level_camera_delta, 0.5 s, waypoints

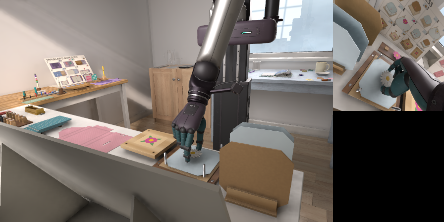R 58 294 510, 0 100 0, -57 0 -82, 32, tips 15 15 125, 15 80 126, 7 44 71, -10 41 62, -22 39 57. Base. Camera 331, -2 31 95, 100 6 0

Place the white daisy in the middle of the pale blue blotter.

R504506499500500500498t500501500i500499500m500500500r500500500l500500500 B500500500
